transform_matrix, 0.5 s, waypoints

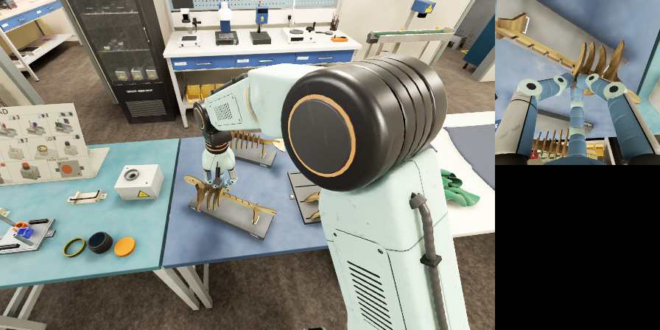R 471 223 144, -1 3 -100, 56 83 2, 1, tips 0 -13 146, 6 2 146, -5 2 147. Base. Camera 52 199 662, 68 -10 -73, -14 -99 0
matrix: -0.830 0.557 -0.007 0.471 0.557 0.830 0.026 0.223 0.021 0.018 -1.000 0.144; gripper: 0.001; thumb: 0.000 -0.013 0.146; index: 0.006 0.002 0.146; middle: -0.005 0.002 0.147
base: 0.000 0.000 0.000

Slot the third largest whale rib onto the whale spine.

matrix: -0.824 0.567 -0.005 0.471 0.567 0.823 0.026 0.222 0.019 0.018 -1.000 0.135; gripper: 0.000; thumb: 0.000 -0.005 0.142; index: -0.007 -0.004 0.138; middle: 0.008 -0.004 0.138
base: -0.001 0.000 0.000
